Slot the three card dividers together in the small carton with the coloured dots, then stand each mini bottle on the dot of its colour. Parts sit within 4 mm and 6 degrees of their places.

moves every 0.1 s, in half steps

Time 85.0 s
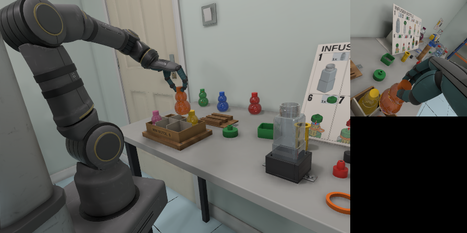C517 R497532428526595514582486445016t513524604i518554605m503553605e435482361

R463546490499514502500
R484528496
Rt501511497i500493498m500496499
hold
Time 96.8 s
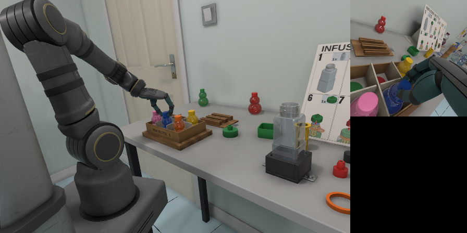C517 R484554439520596521595487471016t514524604i518554605m503553605e435482364

hold
hold
hold
Rt500508498i499495498m500497499
R501498503t499500500i500499500m500499500
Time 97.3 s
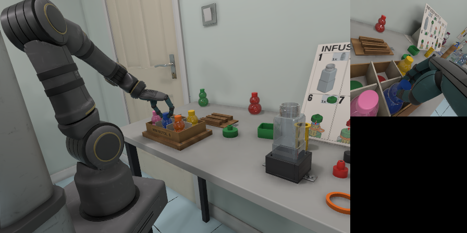C517 R484555439520596521595487471017t513524604i518554605m503553605e435482364

Rt500499500i500501500m500501500
Rt500499500i500502500m500502500
R502498501t500499500i500502500m500503500
R504494501t500498500i500503500m500503500
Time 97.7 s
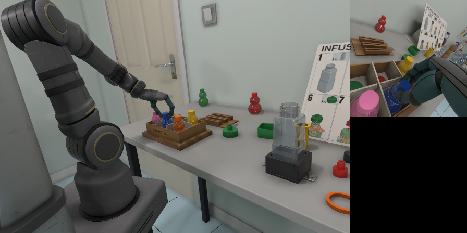C517 R484555439520596521595487471021t513522604i518556605m503555605e435482365

R507472503t500492500i500508500m500509500
R517450507501500498500t500492500i500509500m500510500
R550446520501500496500
R587458534502500494500
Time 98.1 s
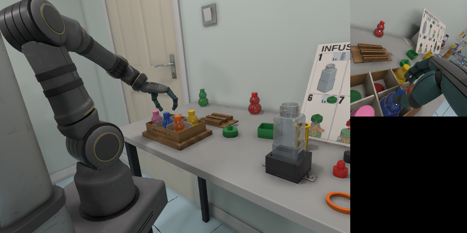C517 R488548441521595521595486471038t513514604i518565605m503565605e434482364

R616476548505500493500
R631488554505500493500
R637496556506500491500
R639500557506500491500
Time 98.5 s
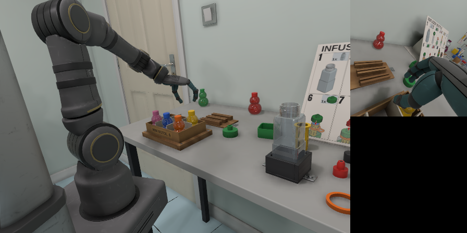C517 R507546449524594523594483470040t513513604i518566605m503566605e444481373

R639502557506502491500
R639502557507502492500
R639502557507502492500
R639502557507500492500
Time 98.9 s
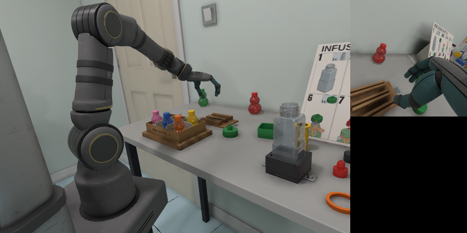C517 R529546459527593526593481469040t513513604i518566605m503566605e458483383

R639502557506500490500
R638502559506500490500
R638502559506500490500
R636502558506500491500
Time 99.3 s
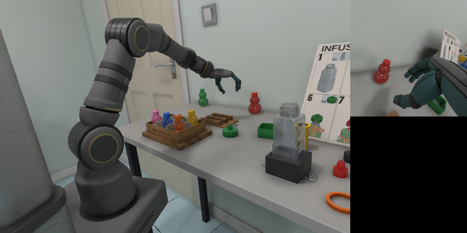C517 R551546468532591528592478468040t513513604i518566605m503566605e472491393

R637502556506500491500
R632504557506500491500
R615510547506500491500
R589514537505500493500
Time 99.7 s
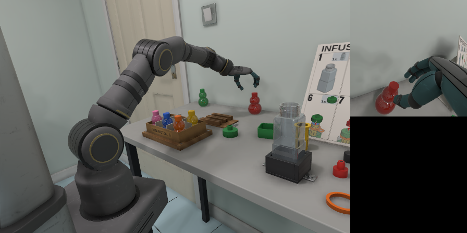C517 R571547476535589530591475467040t513513604i518566605m503566605e484504403

R555512524
R529508514
hold
hold
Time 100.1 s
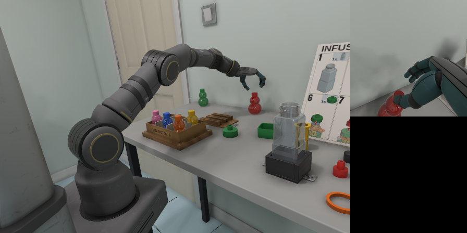C517 R576548478536588531591474467040t513513604i518566605m503566605e487512407

hold
R500500500
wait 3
R499498497
hold
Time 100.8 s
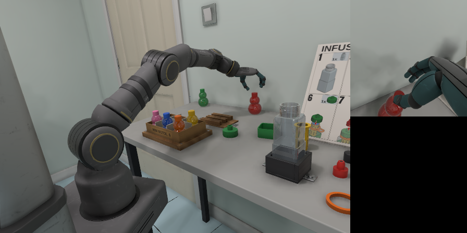C517 R576548478536588531591474467040t513513604i518566605m503566605e487512407

hold
hold
R500500500
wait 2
R500516500t500506500i499495500m500495500
R502534501
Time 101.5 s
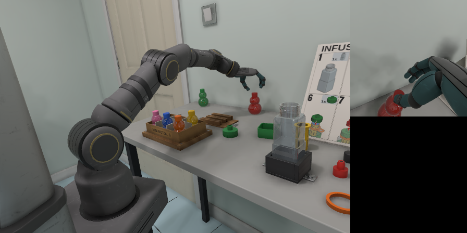C517 R576549478536588531591474467035t513516605i518563605m503563605e487511407

R502544501i500495500m500495500e508508497
R500546500t500504500i500495500m500495500
R500532500t500504500i500496500m500495500
Rt500504500i500495500m500495500
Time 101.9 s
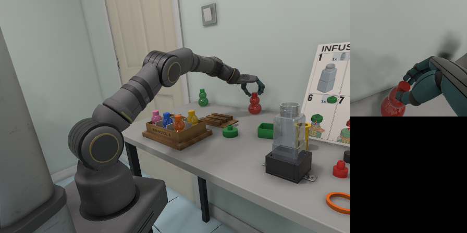C517 R576555478536588531591474467025t513520605i518558605m503558605e488513407

Rt500504500i500495500m500495500
Rt499500500i500499500m500495500
Ri500501500m500495500
Rt500504499i500497499m500500499
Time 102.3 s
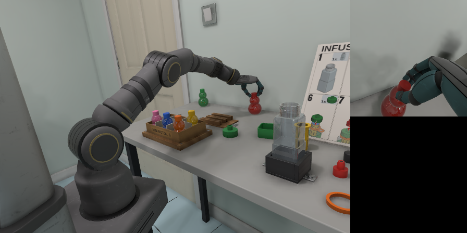C517 R576556478536588531591474467021t513521605i518557605m503553606e488513407

Rt501511497i500492498m500499499
R500494500t501512497
R500470500t500512497i499492498m500497499
R500438500t501512497i499492498m500496499
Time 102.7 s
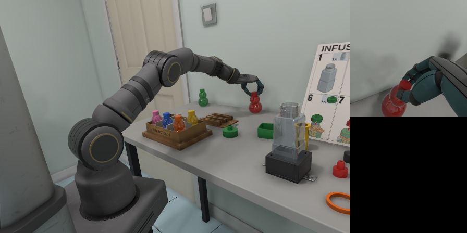C517 R576554478536588531591474467018t513524604i518555605m503554605e488513407

R493402497501502498500t501512497
R481378493500504500500t501513497i500491498
R453378484500506500500m501496498
R423390472500508500500t501513496
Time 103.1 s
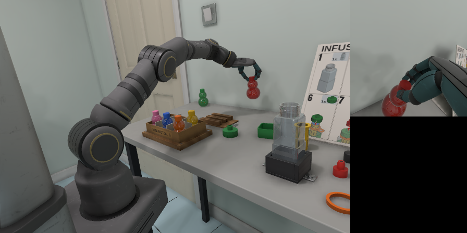C517 R572536477537588531590474465018t513524604i518554605m503553605e486509406

R392422462500510500500t502514496i499491497m500495498
R372454454500510500500t502515495i499490497
R363480450500510500500t502517494i499489496
R358494446499510502500m501495498
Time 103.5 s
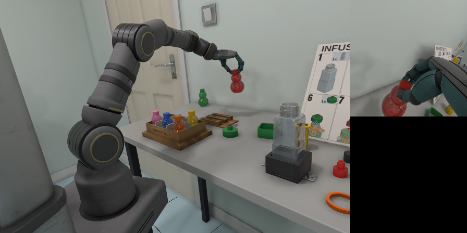C517 R553528470539587529588474460017t513524604i518554605m503553605e474494397

R356500445499510502500
R356502445499510502500
R355502447499510502500
R355502447499510502500
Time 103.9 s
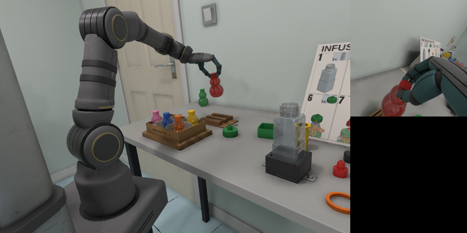C517 R533528463540587528586474456017t513524604i518554605m504553605e460485387

R355502447497510501500
R355504447497510501500
R359512449497510501500
R366526452499510502500
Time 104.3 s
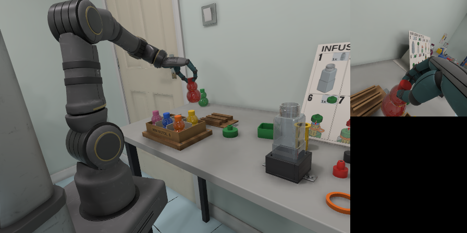C517 R510529454542587525584474452017t513524604i518554605m504553605e449481378

R397544462499508502500
R432554475499506502500
R467546487
hold
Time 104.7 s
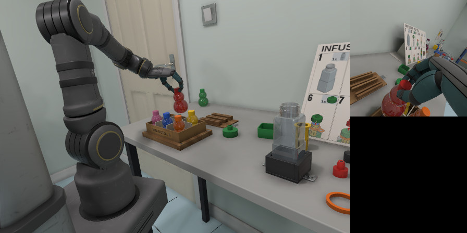C517 R496536449542587524582474449017t513524604i518554605m504553605e445481375

hold
hold
hold
R500500500
R500504500
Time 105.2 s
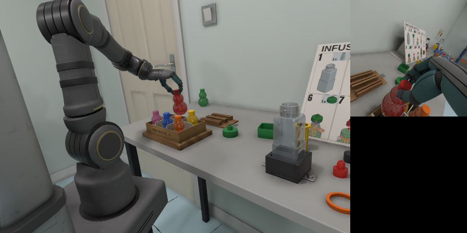C517 R496537449542588524582474449017t513524604i518554605m504553605e445481375

R499526502500500504500
R499554502500500506500
R501578503
R502590501
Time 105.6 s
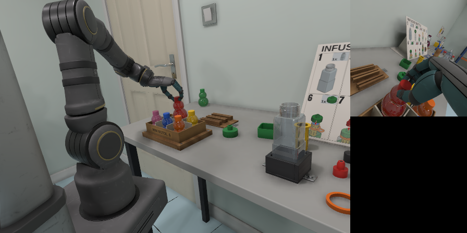C517 R495545449540589523583476449017t513524604i518554605m504553605e446481377

R500578500t503517495
R500560500
R500536500
hold
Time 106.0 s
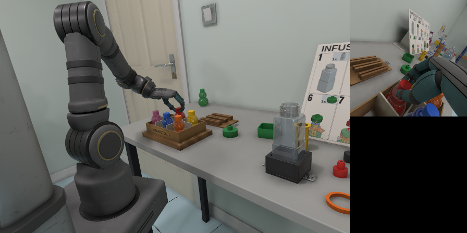C517 R495555449540589523583476449017t514524604i518554605m504553605e449482381

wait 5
R502500501
hold
hold
Rt501508498i500494498m500497499
R502498501t500501500i500499500m500499500
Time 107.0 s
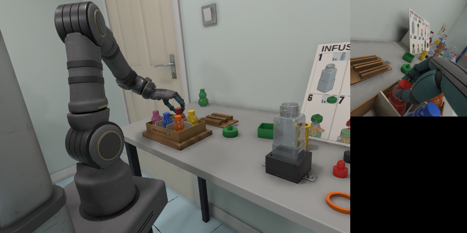C517 R495555449540589523583477449017t514524604i518554605m504553605e450482382

Rt500499500i500501500m500501500
Rt500499500i500502500m500502500
Rt500499500i500502500m500503500
Rt500498500i500503500m500503500
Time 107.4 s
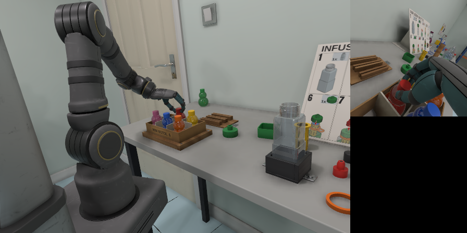C517 R495555449540589523583477449022t514522605i518557605m504555605e450482382

R502498501t500492500i500508500m500509500
R502494501t499492500m500509500
R502476501i499506500
R502456501
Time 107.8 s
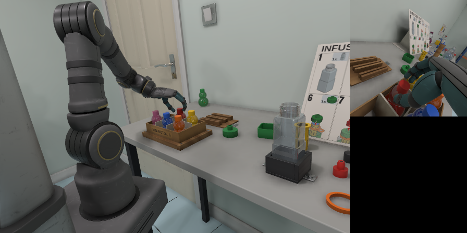C517 R495553449540589523583477449038t513514605i518565605m504565605e449482381

R502442501
R502442501m500501500
R501458498
hold
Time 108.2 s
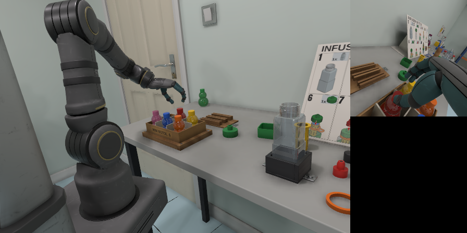C517 R495545449540589524583477449040t513513605i517565605m504566605e447481378

hold
R502498501
hold
hold
B502504500
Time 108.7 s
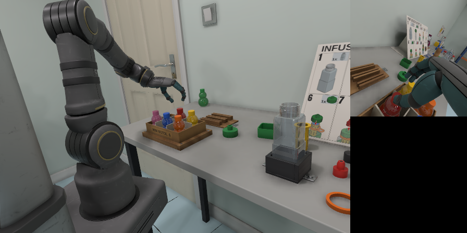C517 R495544449540589523583477449040t513513605i517565605m504566605e447481377

B507514500
B514529501
B519541501
B522548501
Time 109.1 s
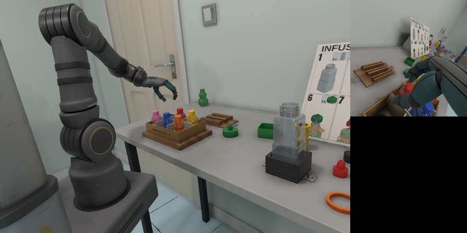C517 R488544458539589524583477449040t513513605i517565605m504566605e439481386

B523547501
B520541501
B514529501
B507515500
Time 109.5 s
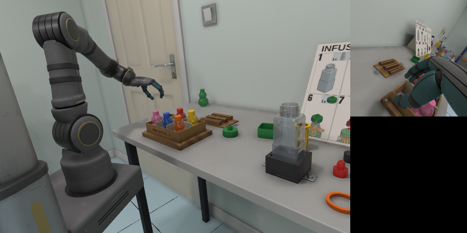C517 R475545474540589523583476450040t513513605i517565605m504566605e427481401

hold
hold
hold
hold
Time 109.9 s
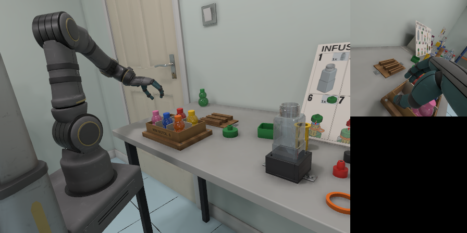C517 R475544474539589524583477449040t513513605i517565605m504566605e426481402

hold
hold
R520500521500494500500
R539500543500486500500
R565500571500476500500
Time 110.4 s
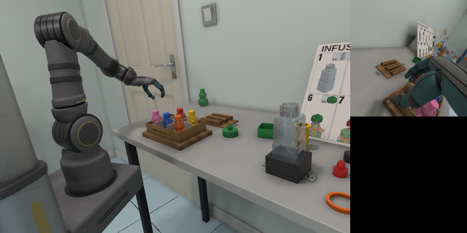C517 R476544477539589525584477452040t513513605i517565605m504566605e427481403

R581500588501470498500
R593500601501466498500
R598500605501464498500
R599500608501462498500
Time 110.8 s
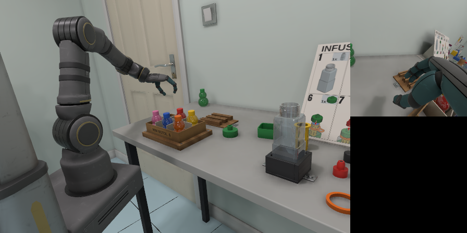C517 R489545492534589530591476466040t513513605i517565605m504566605e435484411

R601498609503462497500
R601498609503462497500
R601498609503462497500
R601500609503462497500
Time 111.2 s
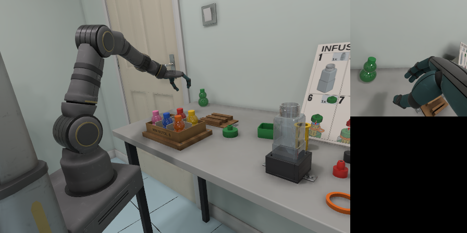C517 R505545509528588537596476485040t513513605i517565605m504566605e444489421

R601500609503462497500
R601502609503462497500e579582561
R596504605501464496500e578598563
R583514589503468499500e567596554
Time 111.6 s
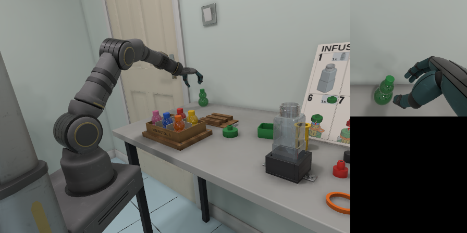C517 R518545524521588542597475502040t513513605i517565605m504566605e456501431

R565522564503476499500e549584545
R540518540503484499500
R522512520
hold
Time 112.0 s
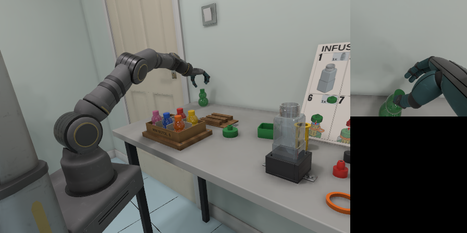C517 R527548535516588545596475515040t513513605i517565605m504566605e462512436

hold
hold
R500498500
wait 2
R498498499
hold
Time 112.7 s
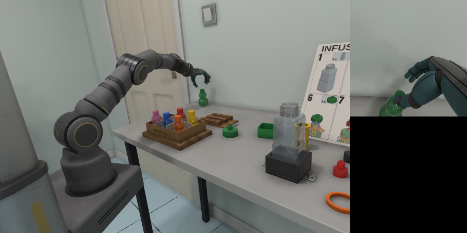C517 R528548535516588545595475515040t513513605i517565605m504566605e462512437

hold
hold
R503516499t499503500i500497500m500498500
R504532500t499505500i500495500m500495500
R504544500t500505500
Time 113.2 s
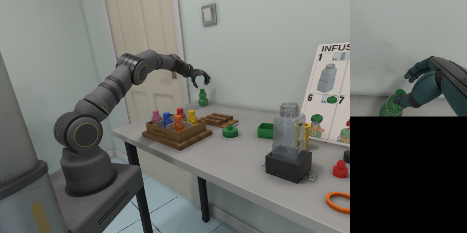C517 R528550535516588545595474515035t513515605i517563605m504564605e462512437

R503544499t500505500i500495500m500495500
R501532498t500505500i500495500m500495500
Rt500505500i500495500m500495500
Rt500505500i500495500m500495500
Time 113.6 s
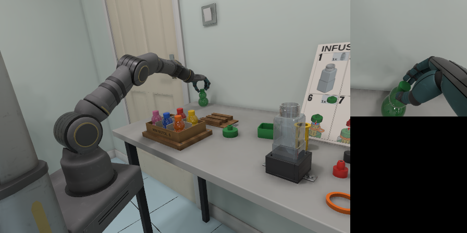C517 R528556535516588545595474515023t513521605i517557605m504558605e463513437

Rt500505500i500495500m500495500
Rt500499500i501500500m500495500
Rt500502499i500498499m499500500
Rt500509497i500494498m500499499
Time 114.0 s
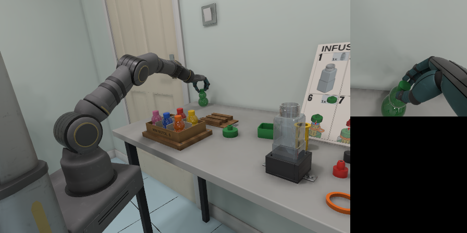C517 R528556535516588545595475515021t513521605i518556606m503554605e463513437

R500496500t501517495i499490497m500497498
R500474500t501520494i499487496m501495498
R498444499500502500500t502518494
R495410490501510498500t502517495m500495498
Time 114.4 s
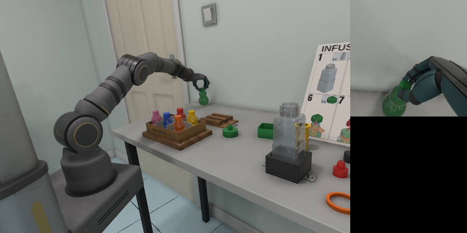C517 R528553535516588545596475515017t512525604i517555605m504554605e462513437

R485390477500522500500
R469396449500532500500
R449418422500538500500
R438448396500540500500e447404434
